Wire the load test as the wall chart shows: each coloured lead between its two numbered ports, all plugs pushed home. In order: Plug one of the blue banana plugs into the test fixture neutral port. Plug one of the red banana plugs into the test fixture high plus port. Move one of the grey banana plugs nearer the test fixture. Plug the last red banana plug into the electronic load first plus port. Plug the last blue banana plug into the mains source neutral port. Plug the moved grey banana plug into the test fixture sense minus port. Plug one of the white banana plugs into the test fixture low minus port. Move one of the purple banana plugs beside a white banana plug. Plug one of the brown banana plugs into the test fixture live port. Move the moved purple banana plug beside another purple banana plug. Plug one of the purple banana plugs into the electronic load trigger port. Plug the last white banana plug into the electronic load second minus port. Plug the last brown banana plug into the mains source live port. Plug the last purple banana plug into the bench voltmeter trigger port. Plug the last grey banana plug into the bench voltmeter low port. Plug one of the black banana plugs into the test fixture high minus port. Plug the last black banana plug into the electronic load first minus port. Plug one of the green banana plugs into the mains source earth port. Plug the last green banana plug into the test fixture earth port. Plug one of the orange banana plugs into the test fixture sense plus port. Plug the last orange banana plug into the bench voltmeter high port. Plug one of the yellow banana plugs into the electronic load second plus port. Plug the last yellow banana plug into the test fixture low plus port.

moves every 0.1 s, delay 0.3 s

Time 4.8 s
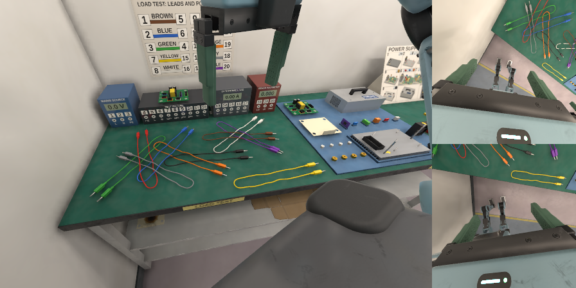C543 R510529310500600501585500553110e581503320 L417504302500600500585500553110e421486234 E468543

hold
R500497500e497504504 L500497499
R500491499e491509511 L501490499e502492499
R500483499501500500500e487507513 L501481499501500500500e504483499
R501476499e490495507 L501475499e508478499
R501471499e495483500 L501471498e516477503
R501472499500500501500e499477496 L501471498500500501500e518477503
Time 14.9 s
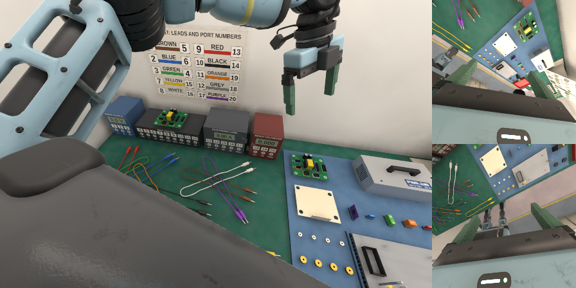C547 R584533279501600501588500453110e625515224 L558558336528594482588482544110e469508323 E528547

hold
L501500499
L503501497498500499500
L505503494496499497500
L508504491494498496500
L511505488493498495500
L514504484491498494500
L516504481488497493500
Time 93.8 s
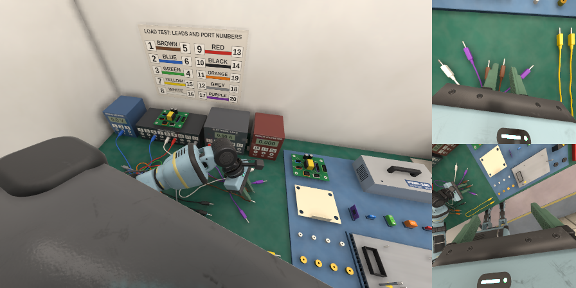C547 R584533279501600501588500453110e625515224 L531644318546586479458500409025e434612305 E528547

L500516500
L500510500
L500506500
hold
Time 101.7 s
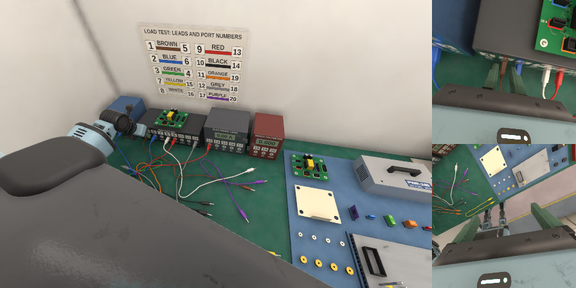C547 R584533279501600501588500453110e625515224 L416642393511586550597500478024e387597292 E528547

L562504475499516500500
L562503477500516500500
L562504475499516500500
L561503475499516500500
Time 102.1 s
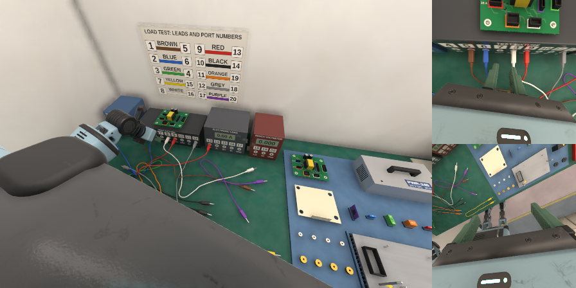C547 R584533279501600501588500453110e625515224 L435637382521586547591500458024e385597289 E528547

L561503475500516500500
L561504476500516500500
L561504475499516500500
L561503475499516500500
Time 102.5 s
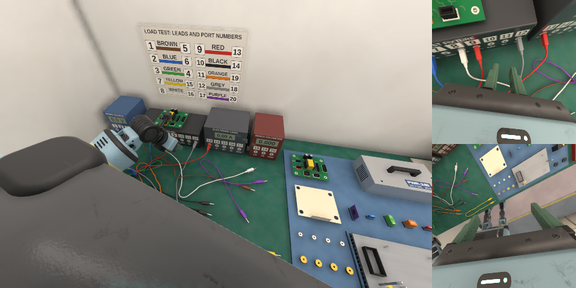C547 R584533279501600501588500453110e625515224 L461638371531586540579501438024e392602292 E528547

L561503475500516500500
L560504475500516500500
L560504475499516500500
L560503475499516500500e543510508
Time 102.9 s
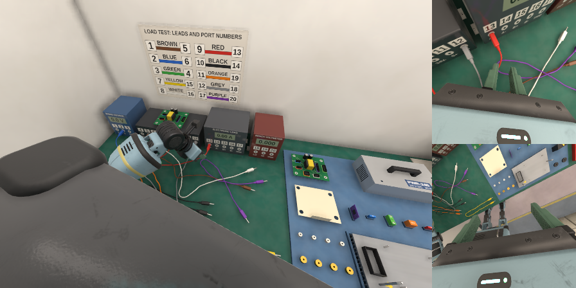C547 R584533279501600501588500453110e625515224 L488640360539586531562500421024e404607297 E528547

L560503475500516500500
L560503475500516500500
L558503476500516500500
L554503477500515500500
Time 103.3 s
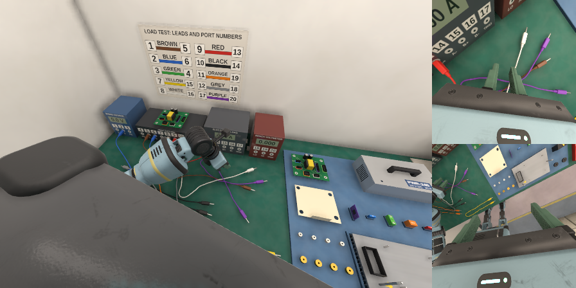C547 R584533279501600501588500453110e625515224 L514641350546587520541500409024e421612301 E528547

L543502482500511500500
L530501488500508500500
L516502494
L507503498
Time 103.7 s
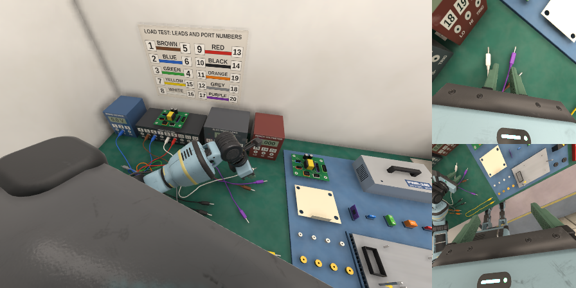C547 R584533279501600501588500453110e625515224 L540643339549587509518500402024e443613304 E528547

L502502500
hold
hold
hold
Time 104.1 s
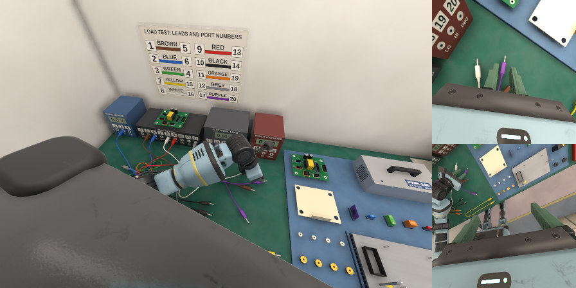C547 R584533279501600501588500453110e625515224 L544643337549587507514500401024e447612305 E528547

hold
hold
L499501500
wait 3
L501504499
L501508499500499500500
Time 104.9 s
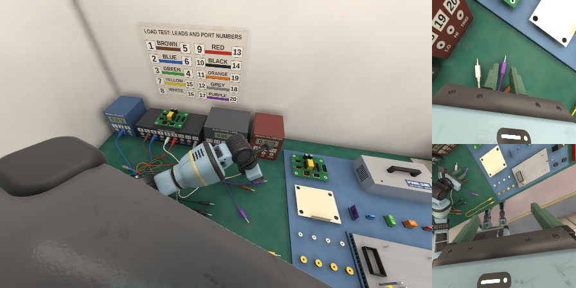C547 R584533279501600501588500453110e625515224 L544644337549587508515500401024e447612305 E528547

L501514499500498500500
L500518499
L500519499
L500515500
L500510500
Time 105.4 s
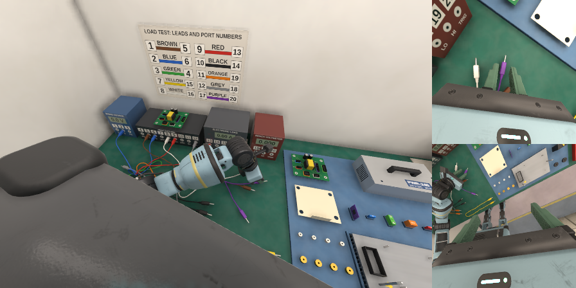C547 R584533279501600501588500453110e625515224 L545647337549587508516500401024e447613303 E528547

L500506500
hold
hold
L500503500500499500476
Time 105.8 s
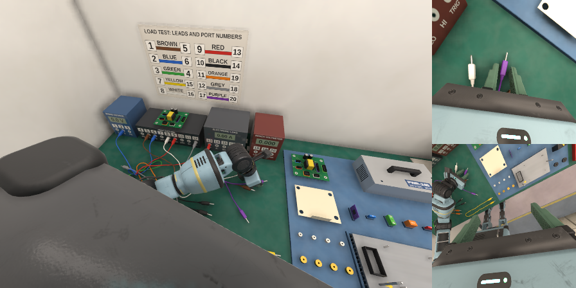C547 R584533279501600501588500453110e625515224 L545653336549587508516500401024e447614301 E528547

hold
L500502501500500500500
hold
hold
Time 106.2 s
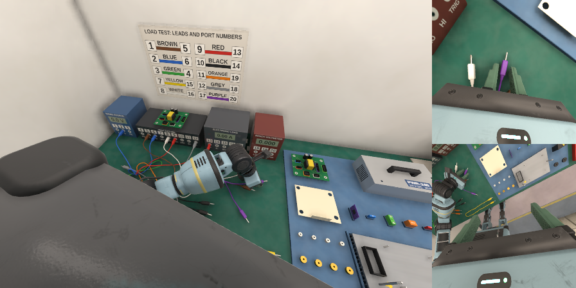C547 R584533279501600501588500453110e625515224 L545653336549587508517500401020e447615301 E528547

hold
hold
L500495502500501500500
L499486501500503500500
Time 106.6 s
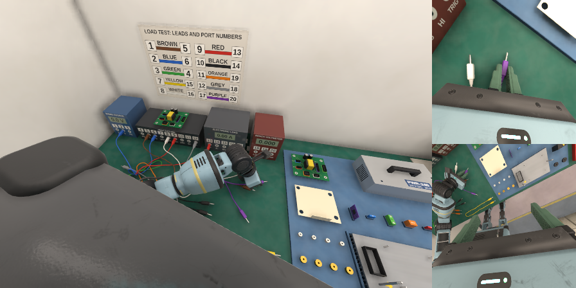C547 R584533279501600501588500453110e625515224 L545653336550586508516500401011e447615301 E528547

L497472496500508500500
L493467489500514501500
L487477480500521501500
L481492473500526500500
L477500469499528500500
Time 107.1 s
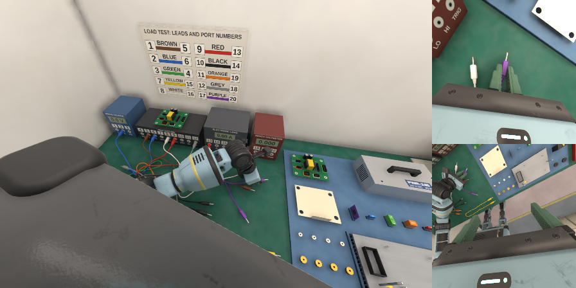C547 R584533279501600501588500453110e625515224 L543645335550587504508500400011e445612305 E528547

L476501469499528500500
L476500469499529500500
L475501469499529500500
L475501469500529501500
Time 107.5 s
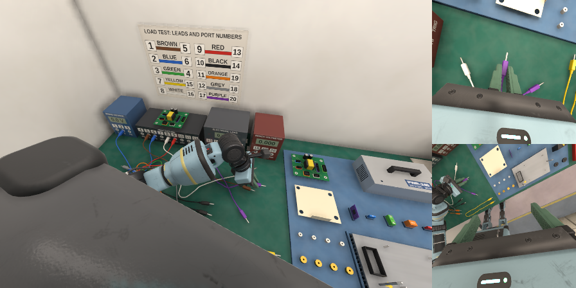C547 R584533279501600501588500453110e625515224 L537642326549587488476500403011e438611307 E528547

L475501469500529501500
L475500470499528500500
L474501471499528500500
L477504474500526501500
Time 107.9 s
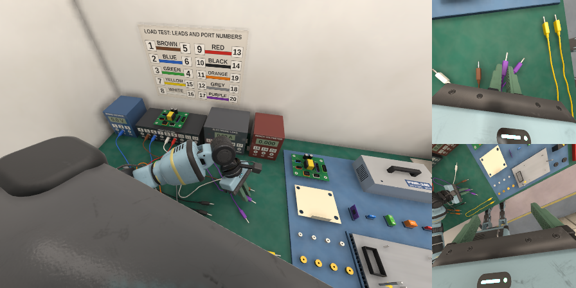C547 R584533279501600501588500453110e625515224 L526642313540587470439500421011e431609308 E528547

L480509479500523501500
L488519487500516501500
L494526494500510500500
L498525498500506500500
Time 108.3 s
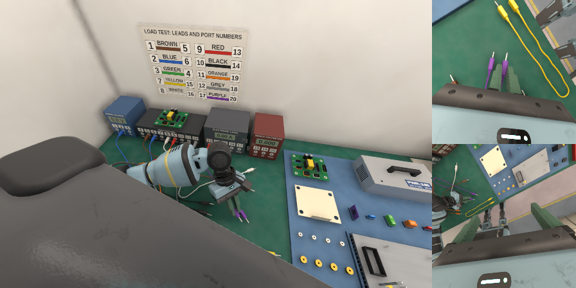C547 R584533279501600501588500453110e625515224 L515642301524587456412500452011e427607310 E528547

L499519500500503500500
L500511500
hold
hold
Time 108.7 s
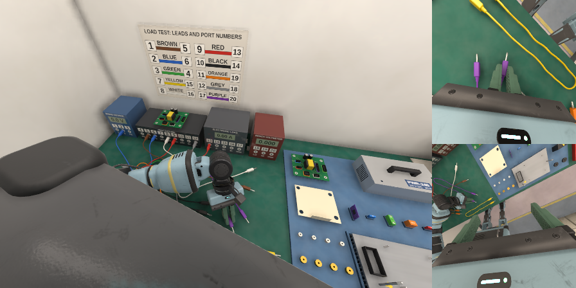C547 R584533279501600501588500453110e625515224 L512652297516587453405500469011e427608308 E528547

hold
L500495500501500500510
L502486501501499500511
L513476509500493500500
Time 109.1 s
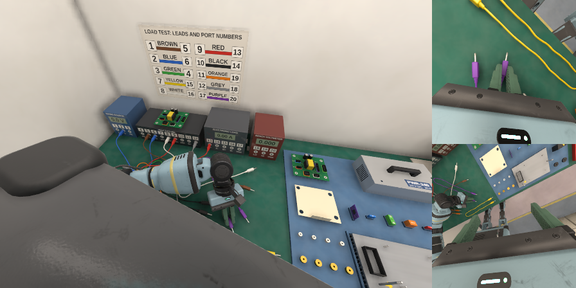C547 R584533279501600501588500453110e625515224 L512653297515586452405500470011e428608308 E528547

L524473517500487500500
L527481520500485500500
L523491517500486500500
L514500509500492500500
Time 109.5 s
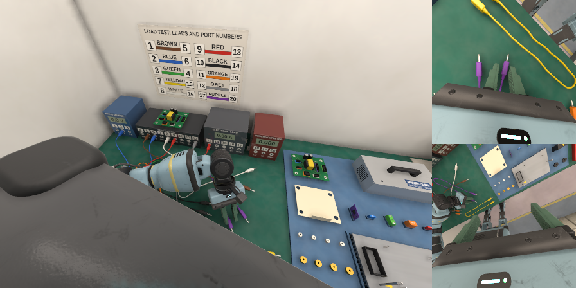C547 R584533279501600501588500453110e625515224 L514648298517587453406500466022e429607310 E528547

L507502501500497499503
hold
L500501499
hold
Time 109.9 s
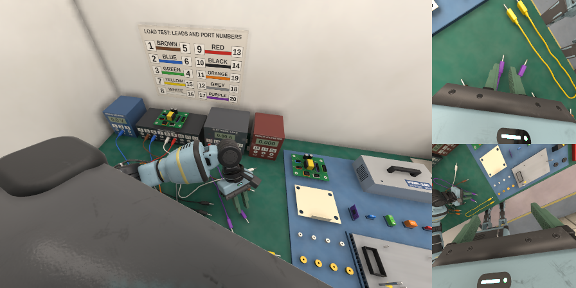C547 R584533279501600501588500453110e625515224 L523643305525587456414499450022e435607311 E528547

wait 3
L501503499
L501508498500501500500
L502514498
L502518498501501501500
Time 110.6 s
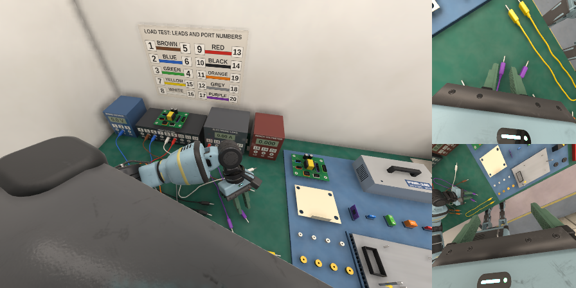C547 R584533279501600501588500453110e625515224 L524644305526586457414500449025e435607311 E528547

L501518498
L501514499
L500509500
L500505500
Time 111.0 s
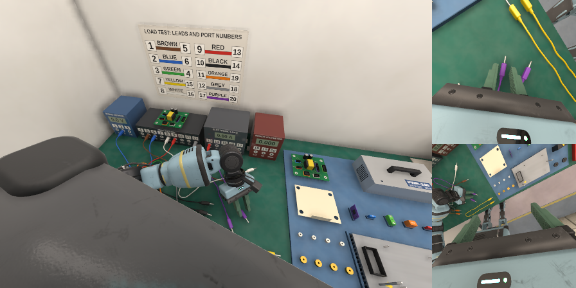C547 R584533279501600501588500453110e625515224 L524649304525587457413500450025e436608310 E528547

hold
hold
L500500500500500500486
hold
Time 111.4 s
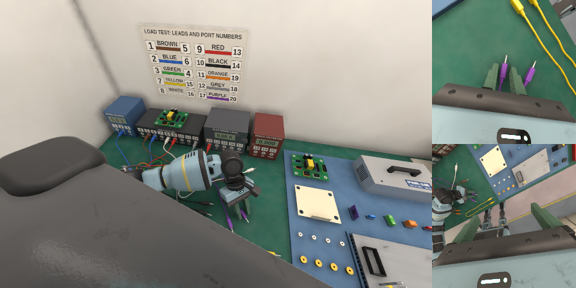C547 R584533279501600501588500453110e625515224 L525653303524587457413500450025e436609308 E528547

hold
hold
L500501500
L500504500
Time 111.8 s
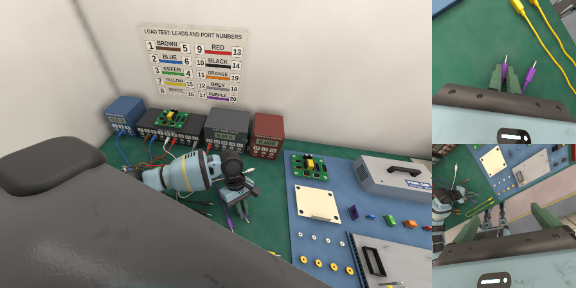C547 R584533279501600501588500453110e625515224 L525653303524587457413500450011e436609308 E528547

L500507500500500500494
L500507500500500500494
L500507500500500500494
hold
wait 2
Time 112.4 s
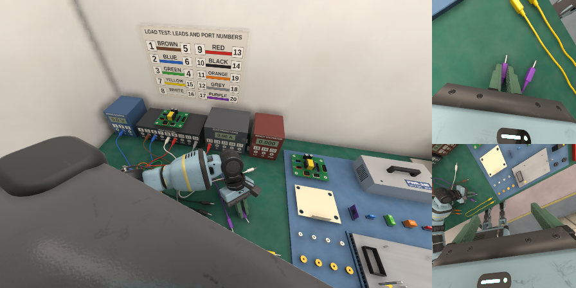C547 R584534279501600501588500453110e625515224 L525653304525587457413500451011e436609309 E528547

L500499501500498500500
L501490501500496500500
L502474505500491500500e496499501
L502464509500484500500
L502475515500477500500
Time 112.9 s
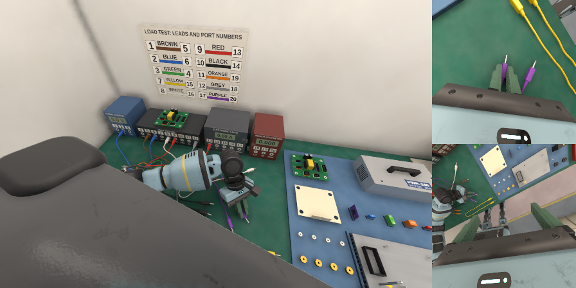C547 R584534279501600501588500453110e625515224 L524653304525587457413500450011e436609309 E528547

L502490522500473499500
L502498525500471499500
L502498526500471499500
L502498525500471500500
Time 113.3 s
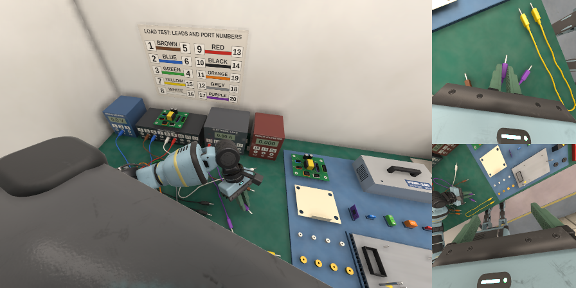C547 R584533279501600501588500453110e625515224 L525642309536587465430500428011e431609308 E528547

L501498526500471500500
L501498526500471499500
L501498526500471499500
L500498526501470499500
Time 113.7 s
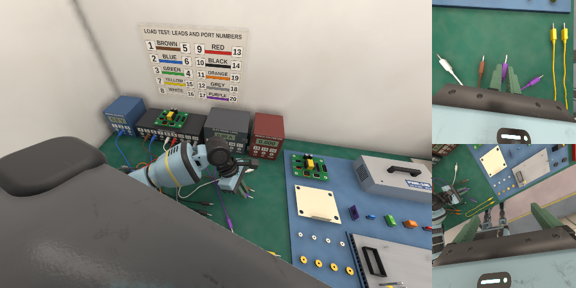C547 R584533279501600501588500453110e625515224 L526641320547587483467500406011e428611305 E528547

L500498526501470500500
L499499525500471500500
L499499526500471500500
L498498526500470499500
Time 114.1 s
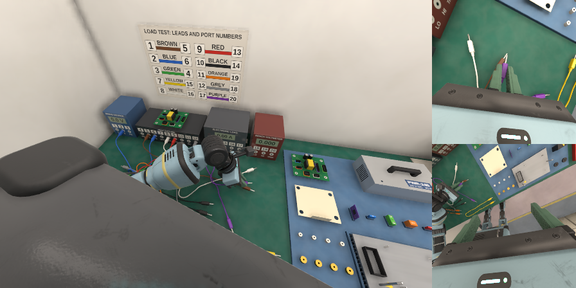C547 R584533279501600501588500453110e625515224 L526640330551586502505500400011e428613303 E528547

L498498525501470499500
L497498525501471500500
L498498525501471500500
L497498525500471500500
